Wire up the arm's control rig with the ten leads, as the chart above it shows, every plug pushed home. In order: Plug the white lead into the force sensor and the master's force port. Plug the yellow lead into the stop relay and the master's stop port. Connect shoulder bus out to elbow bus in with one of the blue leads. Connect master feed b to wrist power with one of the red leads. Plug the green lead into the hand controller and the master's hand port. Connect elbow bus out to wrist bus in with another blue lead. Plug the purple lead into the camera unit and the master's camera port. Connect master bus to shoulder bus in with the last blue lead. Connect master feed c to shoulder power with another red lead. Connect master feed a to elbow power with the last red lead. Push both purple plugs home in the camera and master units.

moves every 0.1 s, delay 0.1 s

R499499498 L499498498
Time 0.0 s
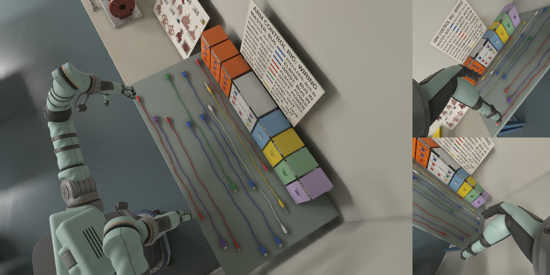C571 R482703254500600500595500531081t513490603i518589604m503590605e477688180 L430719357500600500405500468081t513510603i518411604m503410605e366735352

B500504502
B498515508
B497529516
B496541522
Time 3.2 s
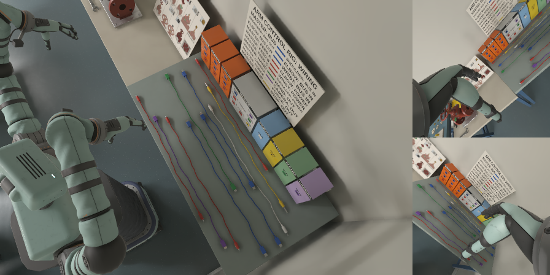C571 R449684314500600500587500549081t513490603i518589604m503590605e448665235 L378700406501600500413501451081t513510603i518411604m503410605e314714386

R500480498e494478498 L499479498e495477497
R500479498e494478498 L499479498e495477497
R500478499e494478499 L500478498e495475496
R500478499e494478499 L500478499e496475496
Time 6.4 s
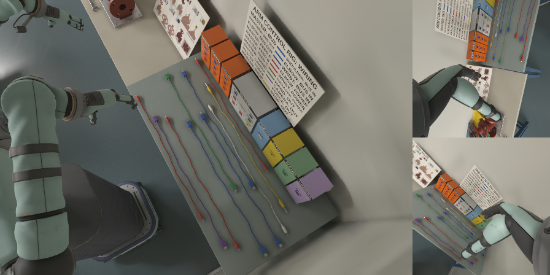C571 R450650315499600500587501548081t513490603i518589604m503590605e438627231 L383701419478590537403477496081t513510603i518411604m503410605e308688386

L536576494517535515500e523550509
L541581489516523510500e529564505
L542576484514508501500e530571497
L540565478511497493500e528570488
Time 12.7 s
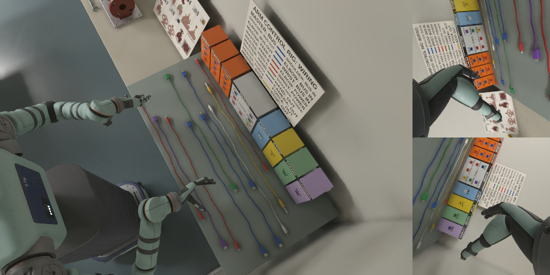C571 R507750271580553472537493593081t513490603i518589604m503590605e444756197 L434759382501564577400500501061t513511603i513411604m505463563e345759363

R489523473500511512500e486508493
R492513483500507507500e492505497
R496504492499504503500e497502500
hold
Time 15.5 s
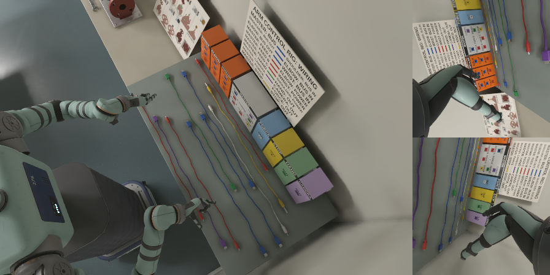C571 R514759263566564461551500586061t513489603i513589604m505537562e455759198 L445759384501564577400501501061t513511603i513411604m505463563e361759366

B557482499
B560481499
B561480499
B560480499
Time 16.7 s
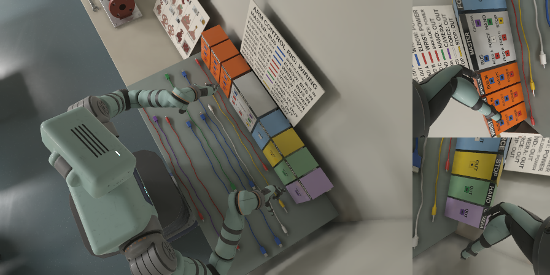C571 R575760274565564460552500586061t513489603i513589604m505537562e510759208 L507759395501564577400500502061t513511603i513411604m505463563e417759377

hold
hold
hold
hold
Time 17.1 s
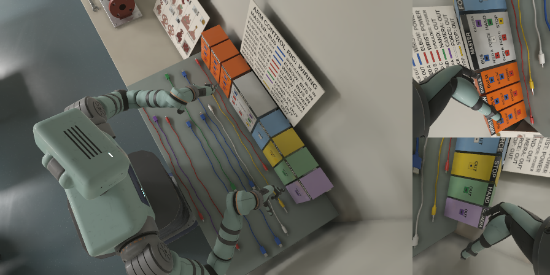C571 R574759274566564460552500586061t513489603i513589604m505537562e511759209 L506759395502564577400500502061t513511603i513411604m505463563e418759377

hold
hold
R500500497500501499500t500501500i500499500 L499500498500499500500t500499500i500501500
R503503494500503498500t500507502i500494502 L501503498500497500500t500493502i500506502m500500499
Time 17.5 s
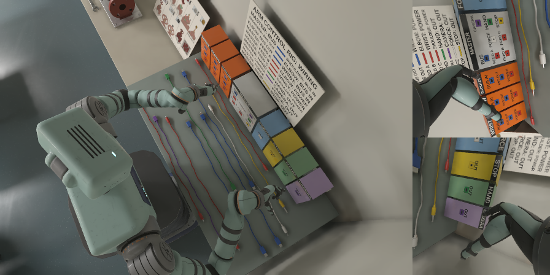C571 R574759273566564460552500586061t513489603i513589604m505537562e511759208 L506759395501564577400500502061t513511603i513411604m505463563e418759377

R505506491501504497500t500502501i500499501 L503506498500496500500t500498501i500501501
R507507490501505496500t500507502i500493502 L503507497500495500500t500493502i500507502
R507507489500505496500t500510502i500489502m500500498 L502507496500494500500t500490502i500511502m500500498
R506508488500505497500t500505500i500497500m500500501 L502507496500494500500t500495500i500503500m500500501
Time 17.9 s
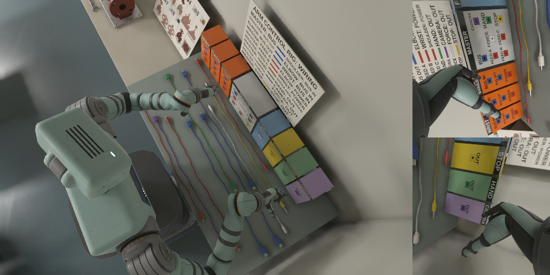C571 R577762270566561456557497582052t513495605i513582606m505537562e509759206 L508763394496564576400500495052t513505605i513418606m505463562e421761373

R506508488501506496500i500501498m500500501 L502507496500495500500i500499498m500500501
R506507489500506496500t500499499m500500501 L502507496500495500500t500501499
R506507489500505496500t500501499 L502507497500495500500t500499499
R507508489501505496500t500504499i500498499 L503508497500495499500t500497499i500502499
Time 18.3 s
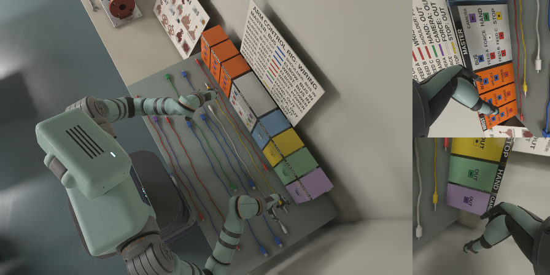C571 R580766265565558451563494577046t513499605i513578606m505536563e507759204 L509766393490564576401500487046t513501605i513422606m505463562e423763370

R507508489501506496500t500504500i500496500 L503507497500494499500t499496500i499504500
R506508489500506497500t500506501i500491501 L502507496500494500500t500494501i500509501m500500499
R506508489500506498500t500517500i500480500m500500498 L502508497500494500500t501482500i501520500m500500497
R506508489500506499500t499504500i499495500m501500500 L502508497500494500500t500497500i500505500m500501500
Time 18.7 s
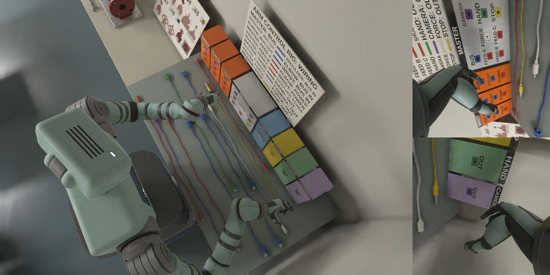C571 R583770260564555446569490572040t513503605i513575605m505537562e506760203 L510770392484564575402500479040t513497605i513425605m505463562e426765366

R506509490500506502500t500500499m500500501 L502509497500494500500t500500499m500500501
R506509491501507504500t500499500i500503500m500500501 L502510497500493500500t499503500i499499500
R506509491501507504500t500501500e503501507 L502510497500493500500t500498500i499500500
R506510491501507505500t500501500i500497500e504500506 L502510498500493500500t500499500i500503500
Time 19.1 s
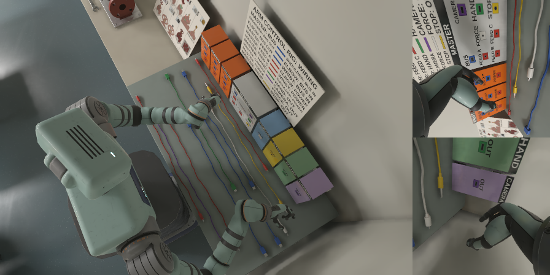C571 R586775255556558440577491563030t513509605i513568605m505536563e505761205 L511775390475564572405500468031t513491605i513433605m505463562e431766360

R506510491501507505500i500499500 L502511498500493500500t500496500i500502500
R506510491501507504500t500508499i500492499m500500499 L502512497500493500500t500496500i500504500
R505514493501506504500t500502500i500498500m500501500 L501515498500494500500t501485498i502515498m500500498
R503519496500505503500t500505500i500496500m500500501 L501519499500495500500t500497500i500504500m500501500
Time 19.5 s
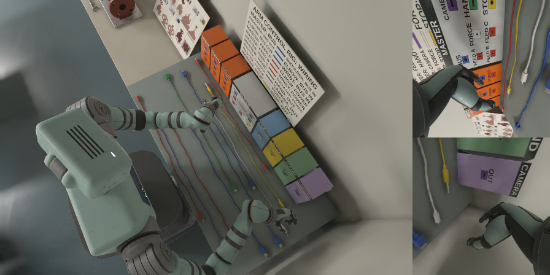C571 R589780251546562436583496556027t513511605i513565605m505537562e506761208 L512780389468564570409500459026t513488605i513435605m505463562e433767357

R501523498500504502500t500503500i500497500m500500501 L500524500500496499500t500498500i500502500e502499500
R499526499500503502500t501512498i501488498m500500498 L499527499500497499500t500501501i499496501m500500501
R499523500t500503500i500499500m500500499 L499523500
R499517500501501501500t501508499i501492499m500500499 L499517500500499500500t500499500
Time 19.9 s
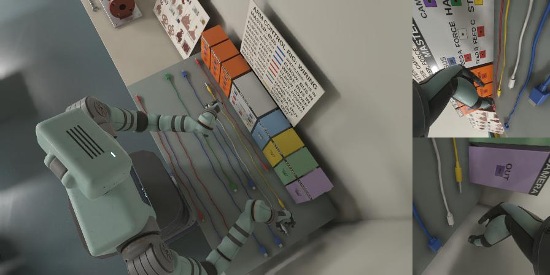C571 R590791250539563433587499550018t513518604i513559605m505537562e506762211 L512791389464564568412500453018t513483605i513440605m505464562e434767355

R499508500t499497501i499505501m500500501 L499509500
R499501500
R499499500500500500500
hold
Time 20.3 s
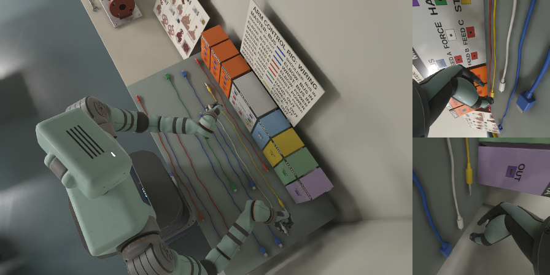C571 R590796250538564433587500549015t513520604i513558605m505537562e505763212 L513796389463564568412500452018t513482605i513439606m505463562e435767355

Rt500501500i500499500 L499499500t500499500i500502500
R499503501t500501500 L499504500
R499509501t500503500i500497500 L499510500t500497500i500504500
R499513501t500504499i500497499 L500514501t500496499i500505499
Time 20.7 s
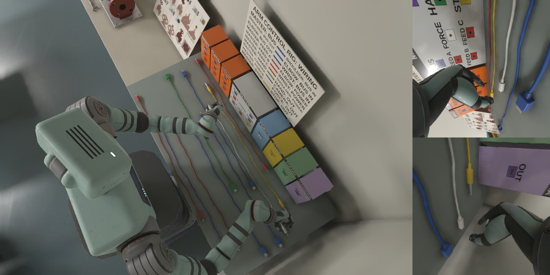C571 R590798250538564433587500549016t513519605i513559605m505537562e505763212 L513798389463564567412500452016t513481605i513441606m505463562e435767355

R500515501t501508498i501493498m500500498 L500514501t500492498i500509498m500500498
R500513500t500501500i500499500m500499500 L500513500t500498500i500501500m501500500
R499509500t500503500i500496500m500500499 L499510500m500500501
R499507500t500506499i500494499m500500498 L499507500m500500501
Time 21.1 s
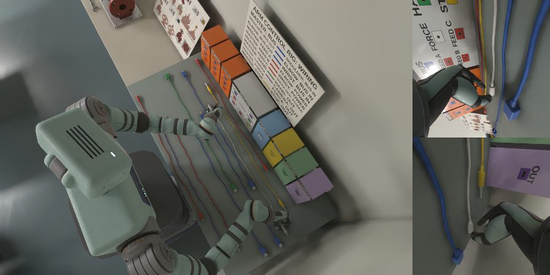C571 R590804250538564433587500549009t513524604i513555605m505536561e505763213 L513804389463564568412500452009t513476604i513446605m506464562e435766355

R499505500t500498501i500501501m500500501 L499506499
R499502500 L499503499
Rm500500502
hold
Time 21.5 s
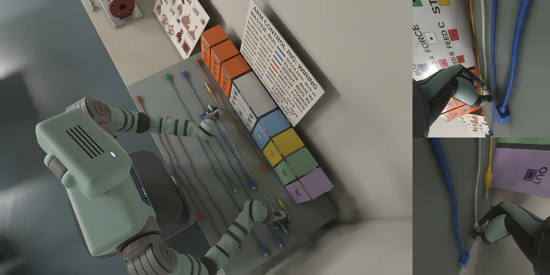C571 R590807250538564433587500549010t513524605i513556606m505536562e505763214 L513807389463564568412500452011t513478605i513444606m505464562e435766354

Rt500504500i500496500 Lt500497500i500503500
Rt500507500i500493500 Lt500494500i500506500
hold
Rt500506500i501493500 Lt499495500i500506500
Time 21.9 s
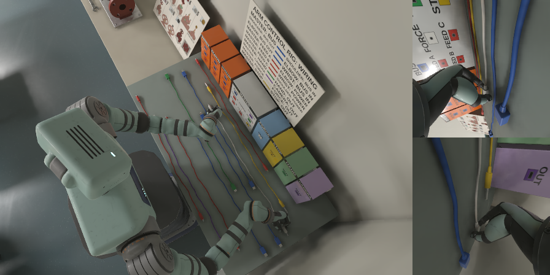C571 R590807250538564433587500549004t513527605i513551606m505536562e505763214 L513806389463564568412500452005t513473605i513448606m505464562e435766354

Rt500503499 Lt500495500i501506500
Rt500505498i501493498 Lt500498499i500503499
Rt500509497i501490496m500500498 Lt501494498i501507497m500500499
Rt501512496i502488495m500500497 Lt501490496i501510495m500500497
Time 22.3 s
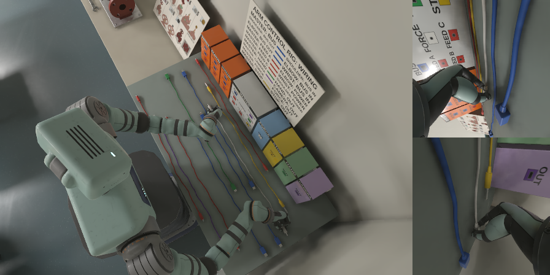C571 R590807250538564433587500549002t513528605i513549606m505536562e505763214 L513806389463564568412500452003t513472605i513451606m505463562e435766354

Lt501489496i502511496
Rt502513496i502489496m500500497 Lt501489496m500500497
Rm500500497 Lm500500497
hold
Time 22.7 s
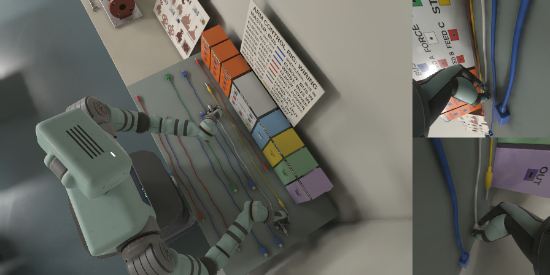C571 R590807250538564433587500549001t513528605i514549606m505537559e505763214 L513807389463564568412500452002t513471604i513451605m505463559e435766354

Lt501490497m500500497
R499497500m500500497 L499497500
R498488499e502498496 L498488499
R496476499500499500500e501498492 L497477498500501500500m500500498
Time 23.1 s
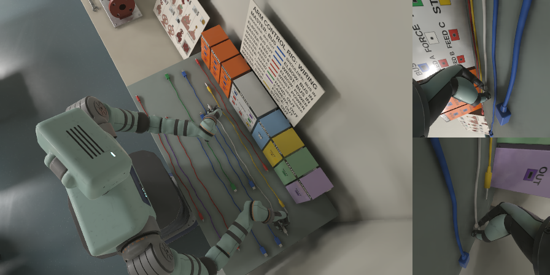C571 R590806250538564433587500549001t513529605i514549606m505537556e505763214 L513806389463564567412500452002t513471604i514451605m505463556e435767354

R493466499500497500500m500501498e498499489 L495467495500503500500
R489460499500496500500e496499486 L492461492500504500500e490502503
R486460498499493500500 L490460490500507500500m500499498
R484463499499490499500 L489462488500510500500
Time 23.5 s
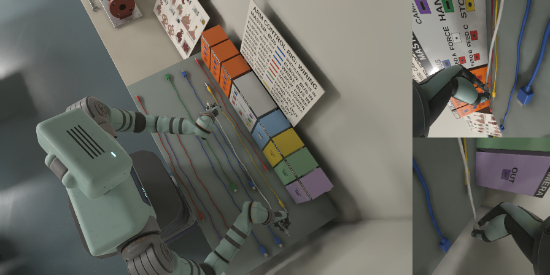C571 R587791250541565436584500554002t513529605i514549606m505538553e504763208 L511791386467564569410500457002t513471604i514451605m505463554e432768355

R482467498500488499500 L487467486501512500500
R482471498500486500500 L487472485501513500500
R485477499499487500500 L489478487500512501500
R489483499499491500500 L491483491500509501500
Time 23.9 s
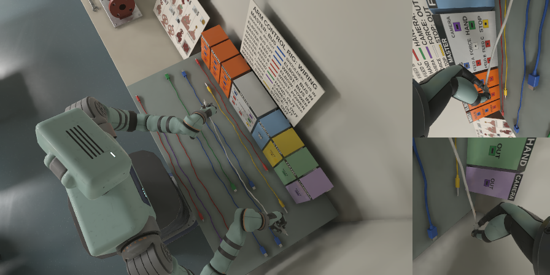C571 R579777250555564446571500571002t513529605i514549606m505538553e501759196 L506777380482565574403500477002t513471604i514451605m505462553e423769358

R494491500500495500500 L495490495500505500500e495498506
hold
hold
hold
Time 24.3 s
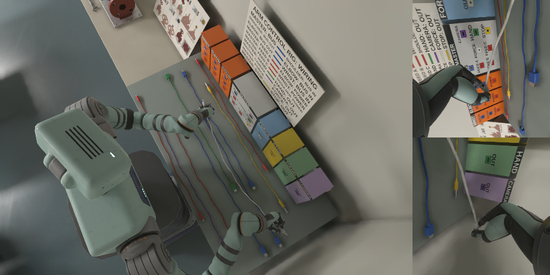C571 R578775250557564448567500574002t513529605i514549606m505538553e501758193 L505775378486564575402500481002t513471604i514451605m505462553e421768359

R498498499
hold
hold
hold
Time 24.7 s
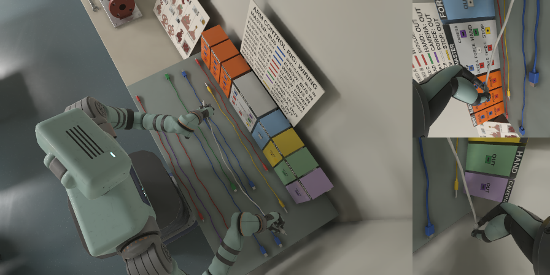C571 R578775249557564448568500574002t513529605i514549606m505538553e501758193 L505775378486564575402500481002t513471604i514451605m505462553e421768359

Rt503512496m500500499
hold
hold
hold
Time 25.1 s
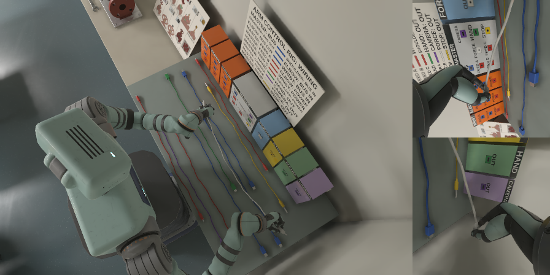C571 R578775249557564448568500574002t514529605i514549606m505538553e501758193 L505775378486564575402500481002t513471604i514451605m505462553e421768359

hold
hold
hold
hold
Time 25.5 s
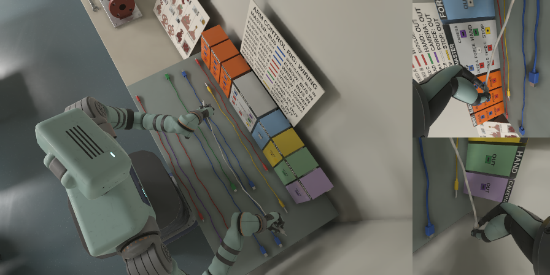C571 R578775249557564448568500574002t515529605i514549606m505538552e501758193 L505775378486564575402500481002t513471604i514451605m505462553e421768359

Lt502489497
R497498503500499500500 L498498500500501500500
R492496510500495500500 L497497501499505501500
R486495519500491500500 L496496502498509502500
R479494527500487500500e503497498 L494494503497512504500
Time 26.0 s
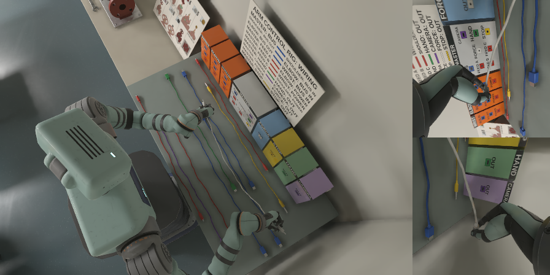C571 R576774253559564451564500577002t515529605i514549606m505538552e501758193 L505774378489565575401499486002t513471604i513451605m505462553e419767362

R475492533500484500500 L492493503496515504500
R474492534500482500500 L492492503496516504500
R475493535500482500500 L493493503496516505500
R476493535501482500500t500512496 L495493502496516504500
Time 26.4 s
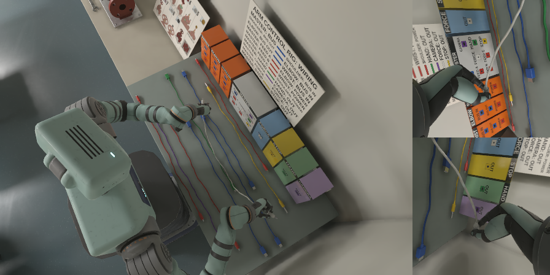C571 R566772267569564467543500590002t515529605i514549606m505538552e503757194 L502772380501569573401492509002t514471604i513451605m505462553e413763371

R478495536501482500500 L498494501496516503500
R482498538500482499500 L503497500497517502500
R486501540500482500500 L508500498499517500500
R489503541501482500500 L513503497500517499500
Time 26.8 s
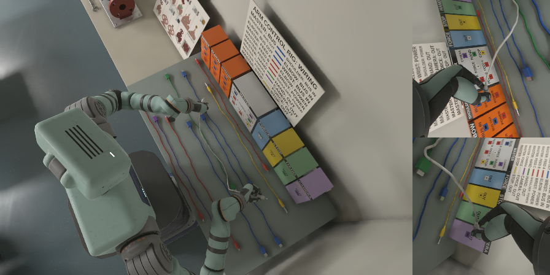C571 R558771282576563483521500598002t514529605i514549606m505538552e506757197 L503771380514572568406489531002t514471604i513451605m505462553e410758378

R491505541501482500500 L517505496500517498500
R492505541500482500500 L518505495500517498500
R492505541500482500500 L517505496500518498500
R492505541501482500500 L518506496500518497500
